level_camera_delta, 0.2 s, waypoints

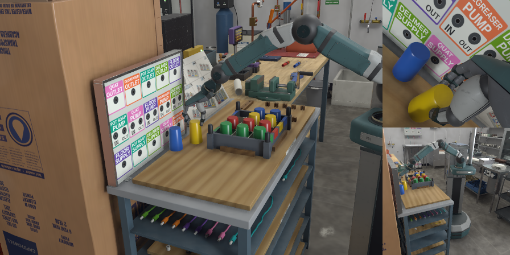R -14 580 1510, 0 100 0, -89 0 45, 40, tips 15 18 124, 24 73 125, 7 73 125. Base. Camera 689, -2 37 93, 100 5 0

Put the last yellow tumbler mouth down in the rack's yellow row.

R504461502500500500484t501509499i500495499m500494499 B500500500
